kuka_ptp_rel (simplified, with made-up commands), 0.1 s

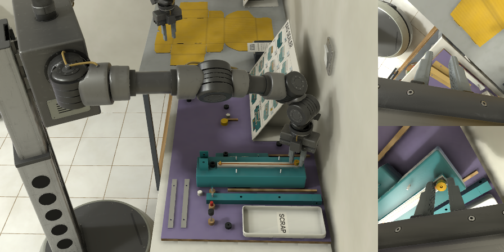R joints 90 18 -146 28 -54 47 75, 683 -436 899, 0 0 -100, 67 -74 0, 22. L joints -60 143 40 107 -55 14 70, 510 340 985, 0 0 -100, 99 11 0, 28. Torso joints 771. Base. Camera 60 -1338 1973, 22 73 -65, 94 -33 -6

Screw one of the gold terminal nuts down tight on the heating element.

R: PTP_REL {A1 -0.29, A2 -0.12, A3 0.11, A4 -0.53, A5 -0.23, A6 0.14, A7 -12.51}
L: PTP_REL {A1 -0.12, A2 0.00, A3 -0.02, A4 -0.02, A5 0.07, A6 -0.10, A7 -0.01}
SET_torso({t1 1.0})
